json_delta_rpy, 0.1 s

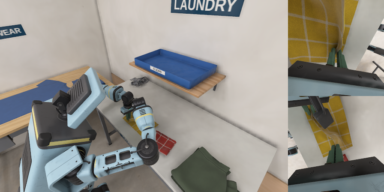R 572 -94 114, 25 22 -94, 97 -3 25, 2. L 525 59 26, -11 -1 -99, -99 -3 11, 8. Base. Camera 156 -708 860, 47 66 -59, 79 -61 -6

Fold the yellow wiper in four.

{"right": {"grip": 0.00}, "left": {"position": {"x": 0.9, "y": -0.1, "z": 0.6}, "rotation": {"roll": 0.1, "pitch": -1.5, "yaw": -0.3}, "grip": 0.03}}
